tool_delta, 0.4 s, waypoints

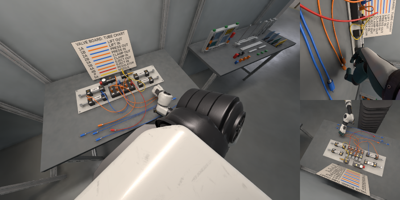R 79 665 445, 40 79 47, -76 0 65, 9, tips 18 30 106, 18 65 107, 6 43 74, -10 40 66, -21 39 59. Base. Head -45 60. Camera 695, 0 87 50, 100 0 0

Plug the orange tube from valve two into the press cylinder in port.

R500502500500500500501t501500500i500499500m500500500r500500499l500500500 B500500500
